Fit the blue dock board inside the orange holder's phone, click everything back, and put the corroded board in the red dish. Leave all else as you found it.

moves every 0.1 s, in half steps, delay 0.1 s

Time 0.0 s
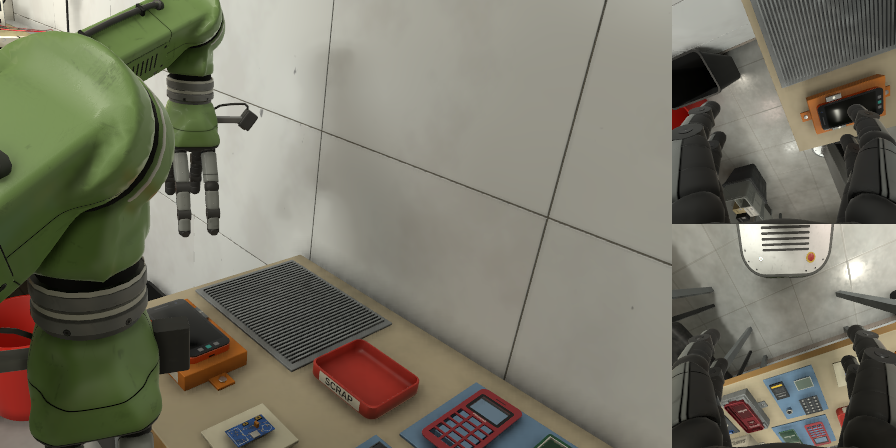C523 R470583319500600500463500593126t518426647i518574647m482574647r482426647e433543255 L456579439500600500537500407126t518574647i518426647m482426647r482574647e415534376

R499500498 L499498498
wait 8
R500498497500496500500 L499498493
R507496505500482500500t500506500i500494500m500494500r500506500 L505500472
R515496511500462500500t500512500i500489500m500489500r500511500e511506519 L513502444e491514465
R524496519502440499500t500511500i500489500m500489500r500511500e519506529 L521504414
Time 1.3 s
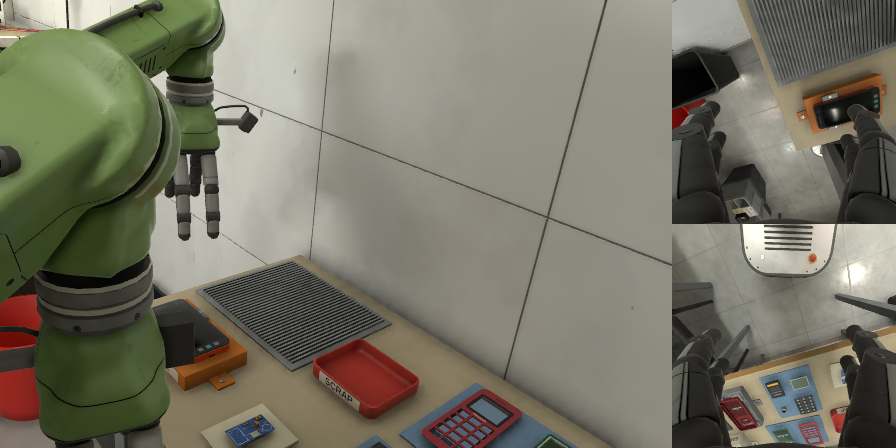C523 R471582320500600500455500589124t518430647i518570647m482570647r482430647e433543256 L457579435500600500537500407126t518574647i518426647m482426647r482574647e415534375

R531494524502424499500t500509499i500490499m500490499r500510499e523500533 L526506391
R535490528500418500500t500506500i500489500m500489500r500511500e525490536 L528506382
R533492527500416500500t500505500i500489500m500489500r500511500e525492536 L525508384
R535492528502414499500t500505500i500488500m500488500r500512500 L522506402
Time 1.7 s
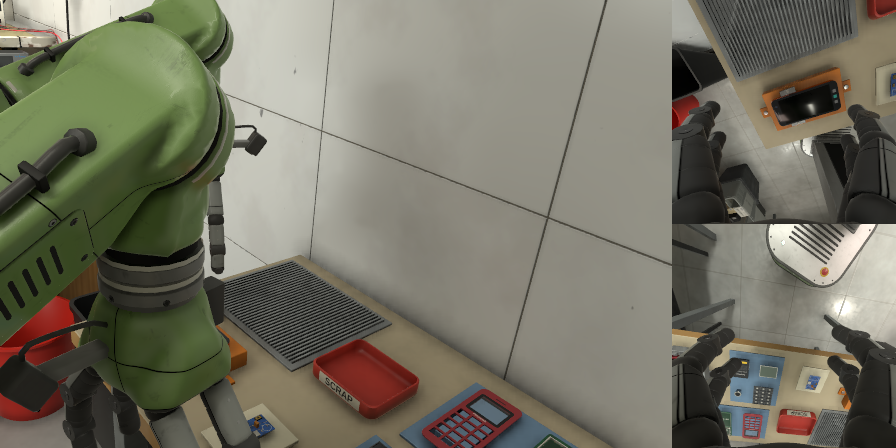C523 R478581325500600499416500553097t518442647i518556647m482556647r482444647e437543263 L463581413500600501536501407126t518574647i518426647m482426647r482574647e411536362

R533494530502414499500t500507500i500489500m500489500r500511500e524492532 L516506426
R533492530502416499500t500508500i500489500m500489500r500511500e526494533 L509504458
R532492528502418499500t500508500i500488500m500488500r500512500
R528494524502430499500t500509500i500495500m500495500r500505500
